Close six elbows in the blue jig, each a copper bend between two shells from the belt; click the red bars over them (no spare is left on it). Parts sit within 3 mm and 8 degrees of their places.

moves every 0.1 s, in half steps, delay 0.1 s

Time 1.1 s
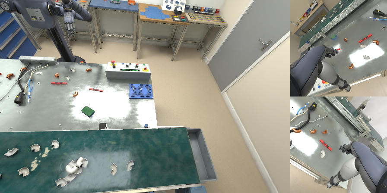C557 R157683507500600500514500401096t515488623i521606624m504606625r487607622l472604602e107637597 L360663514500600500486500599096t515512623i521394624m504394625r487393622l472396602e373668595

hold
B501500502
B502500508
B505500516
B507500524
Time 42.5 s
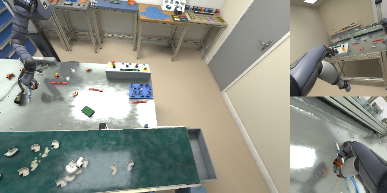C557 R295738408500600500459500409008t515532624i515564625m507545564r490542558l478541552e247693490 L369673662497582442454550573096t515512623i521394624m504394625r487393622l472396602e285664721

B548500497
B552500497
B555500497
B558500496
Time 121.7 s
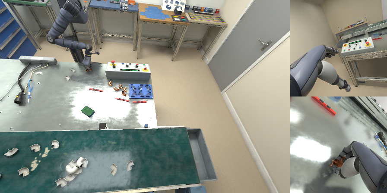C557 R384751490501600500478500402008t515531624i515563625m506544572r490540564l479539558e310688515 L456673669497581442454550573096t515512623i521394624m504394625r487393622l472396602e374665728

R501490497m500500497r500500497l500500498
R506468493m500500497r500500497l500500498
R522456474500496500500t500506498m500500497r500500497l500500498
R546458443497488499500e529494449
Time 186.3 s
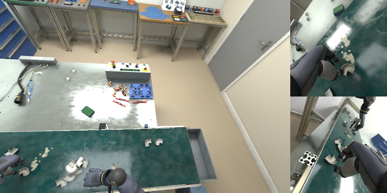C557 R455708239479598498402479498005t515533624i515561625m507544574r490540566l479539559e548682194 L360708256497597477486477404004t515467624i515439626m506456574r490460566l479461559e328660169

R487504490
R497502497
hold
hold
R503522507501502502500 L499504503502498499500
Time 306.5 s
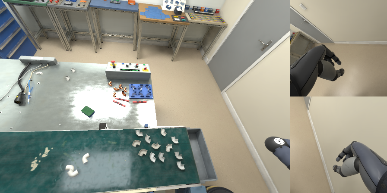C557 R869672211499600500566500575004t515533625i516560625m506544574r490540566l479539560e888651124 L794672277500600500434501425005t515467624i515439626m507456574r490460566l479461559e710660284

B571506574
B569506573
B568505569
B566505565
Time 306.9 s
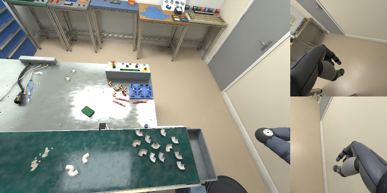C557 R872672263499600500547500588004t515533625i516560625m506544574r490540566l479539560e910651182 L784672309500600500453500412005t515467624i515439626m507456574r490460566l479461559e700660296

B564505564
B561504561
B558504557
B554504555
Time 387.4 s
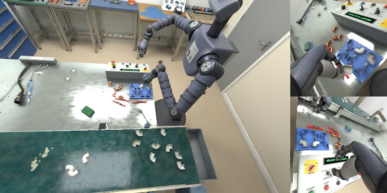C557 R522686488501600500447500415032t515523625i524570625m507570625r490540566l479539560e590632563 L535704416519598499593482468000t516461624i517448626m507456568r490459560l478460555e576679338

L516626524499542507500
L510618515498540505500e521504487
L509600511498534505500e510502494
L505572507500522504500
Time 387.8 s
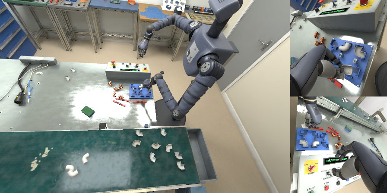C557 R522686487501600500447500415032t515523625i524570625m507570625r490540566l479539560e590632563 L539730421513599492579484441000t516461624i517448626m507456568r490459560l478460555e583682336

L503544501501512502500
L502520499501506502500
hold
hold
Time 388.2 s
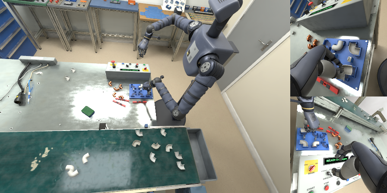C557 R522686488501600500447500415032t515523625i524570625m507570625r490540566l479539560e590632563 L539738422510599491574486434000t516461624i517448626m507456568r490459560l478460555e584682337

hold
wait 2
R492496490500502500500t500499500i500502500m500501500 L498508501502520499500
R478492479500506500500 L497518503504538499500t500496499i500504499m500500501r500500501
R456488460500510500500 L496520501502526499500l501500501
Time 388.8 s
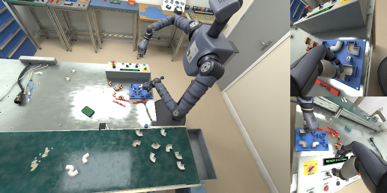C557 R521686486501600500446500416033t515523625i524571625m507571625r490540566l479539560e589633563 L539740422510599490567486427000t516461625i517448626m507456568r490459560l478460555e583682336

R437486441500514500500 L497518499502508499500i500503499
R423486426500518500500 L500520500
R412490417501522502500 L502524499500500500500m500500501
R410496411501522502500 L502520499
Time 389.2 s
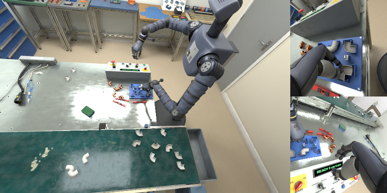C557 R506683472501600499436500423034t515522625i524571625m507571625r490540566l479539560e575638554 L539744422509599491561487422000t515462625i517449625m507456569r490459561l479460556e581680335

R411504413501522502500 L499514498r500501501
R412522417501522502500 L500510500
R419546423501522502500 L502508499t500497499i500501500
R433576436501522502500e459530420 Lt500499500r500499500
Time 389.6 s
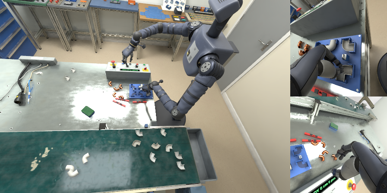C557 R486686453501600499424501435034t515522625i524571625m507571625r490540566l479539560e556643535 L539747423509599491561487422000t515462625i517449625m507456570r490459562l479460556e582681336

R450600451501522502500 L499498498t500501500i500499500r500499499
R465614467501522502500 L499472498t500503500i500499500
R475622476499522503500 L500442500t500504500i500497500
R479626480499522503500 L500408500t500504500i499496501
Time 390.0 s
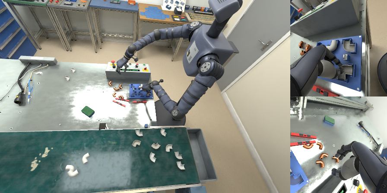C557 R476708443501600500414501448034t515522625i524571625m507571625r490540566l479539560e549651518 L539743422509599491561487422000t515464625i517447626m507456570r490459561l479460556e581681336

R482624481501522502500 L500382500t500505500i499492500m500500502r500500502l500500502e467470483
R482614481501520504500 L500372500t500502500m500500503e460466486
R483598485501516504500 L499370498m500500503
R490570491501512502500 L495370493504494499500t500499500r500500502l500500502
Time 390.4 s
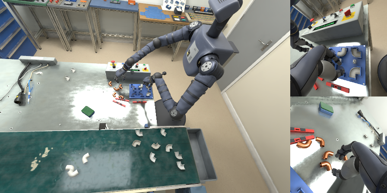C557 R471733439501600500407501462034t515522625i524571625m507571625r490540566l479539560e551662502 L539718422509599491561487422005t515468625i516440626m507456572r490459563l479460557e576675332

R494542496501508502500 L491372484510486498500m499500502
R498520501 L486374471516476496500
L482378460519470494500m500500501r500501501
L484382448520468492500
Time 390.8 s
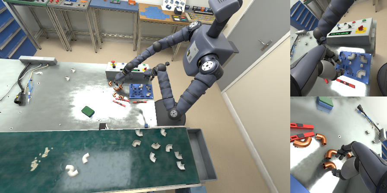C557 R470741438500600500406500467034t515522625i524571625m507571625r490540566l479539560e552665494 L536689418511599501571493430005t515468625i516439626m506456574r490459565l478460559e570668328

L485388437522466491500
L492400421522466489500l500501500
R502500499 L500414403519468488500
L506434387520466485500
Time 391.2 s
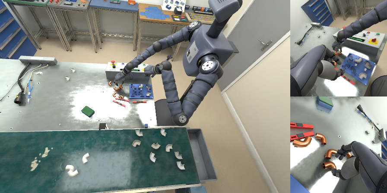C557 R470741438500600500406500467034t515522625i524571625m507571625r490540566l479539560e552666494 L534666403514597521587498450005t515468625i516439626m506456574r490460566l478461559e573658316

L510454386520466485500
L508472419513478490500
L504486457506488493500
L499494477504492494500
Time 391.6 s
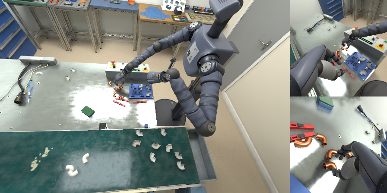C557 R470741437500600500406500467034t515522625i524571625m507571625r490540566l479539560e552666494 L536656383516592535595496468005t515468625i516439626m506456574r490460566l478461559e595640298

L498496479502494495500e533452480
L502496473503494497500e539430480
L504494473503494497500e541412479
L504494479503494497500e525452492
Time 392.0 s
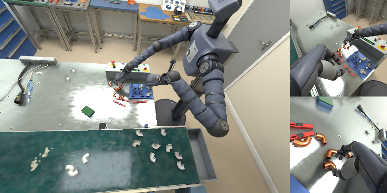C557 R470741438500600500406500467034t515522625i524571625m507571625r490540566l479539560e552666494 L536655378518591539596493473005t515468625i516439626m506456574r490460566l478461559e603629293

L503492480503492497500e525512497
L501496476505492496500e523544504
L501496471505492496500e522552506
L508488441507484491500e533586517
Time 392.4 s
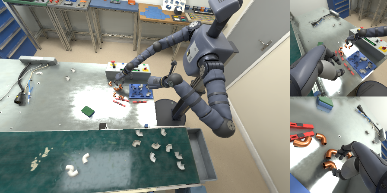C557 R470741438500600500406500467034t515522625i524571625m507571625r490540566l479539560e552666494 L537654373518589542597491478005t515468625i516439626m506456574r490460566l478461559e609627293

L515480399510472483500
L523480374512464476500
L527482370510462472500e542544520
L528486372508462471500e536516509
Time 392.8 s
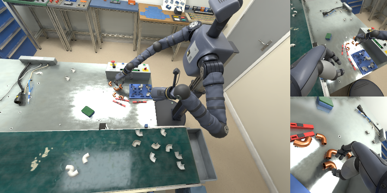C557 R470741438500600500406500467034t515522625i524571625m507571625r490540566l479539560e552666494 L540650351518582554598479499005t515468625i516439626m506456574r490460566l478461559e617647298

L532490375505462470500e526504505
L539496377501462470500e525488498
L543502377495460467500e541464490
L550508378491458467500e551448488
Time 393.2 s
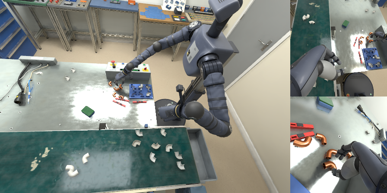C557 R470741438500600500406500467034t515522625i524571625m507571625r490540566l479539560e552665494 L548648323518576562587458526005t515468625i516439626m506456574r490460566l478461559e625649300

R500498500 L555514385487456468500e545460495
L560522392481454469500
L564532397477452468500
L570540401474448472500
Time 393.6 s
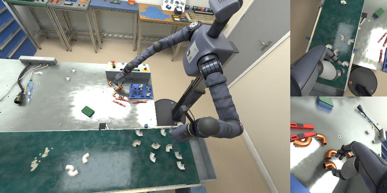C557 R470741438500600500406500467034t515522625i524571625m507571625r490540566l479539560e552666494 L561652298514578560560445557005t515468625i516439626m506456574r490460566l478461559e635642299

L575544407469448476500
L580552416466448479500e555508525
L581560422463446483500
L574576438464450486500e556530542
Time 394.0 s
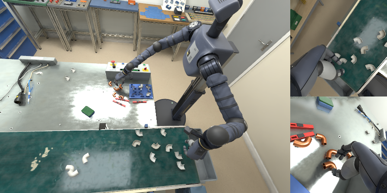C557 R470741438500600500406500467034t515522625i524571625m507571625r490540566l479539560e552666494 L578663278507589546522454586005t515468625i516439626m506456574r490460566l478461559e645644303

L562594456467454492500
L546612475473462496500
L531622492478472498500
L516618502485484500500
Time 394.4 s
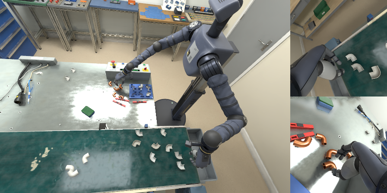C557 R470741438500600500406500467034t515522625i524571625m507571625r490540566l479539560e552665494 L591685268500596527489473596005t515468625i516439626m506456574r490460566l478461559e657652314

L503606503e511526528
L498580501
L498550501
L499526503
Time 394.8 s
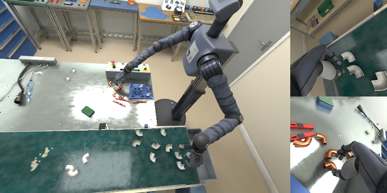C557 R470741438500600500406500467034t515522625i524571625m507571625r490540566l479539560e552665494 L592705268499597523485478596005t515468625i516439626m506456574r490460566l478461559e660658320

hold
hold
hold
hold
hold
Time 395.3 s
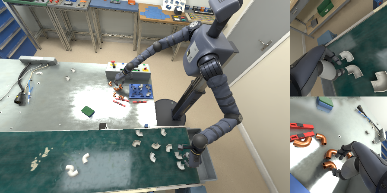C557 R470741438500600500406500467034t515522625i524571625m507571625r490540566l479539560e552665494 L592708268499597522485478596005t515468625i516439626m506456574r490460566l478461559e660659321

R500504500500498500500 L495504504
R499512498500496500500 L488512507
R499528498 L490526506
R500540500 L496538501
R500536500 L500536500
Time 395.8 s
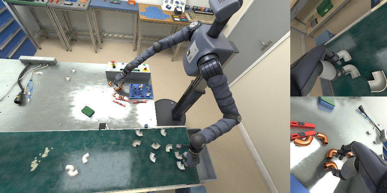C557 R470744438500600500406500465034t515522625i524571625m507571625r490540566l479539560e552666491 L590711269499597522485478596005t515468625i516439626m506456574r490460566l478461559e659660321

R500524500 L502524499
R502514499 L501514502501500502500
R501510502t500506500i500496500m500495500 L501510502t500494500i501505500
R500506500i500489500m500489500 Lt500493500i501506500
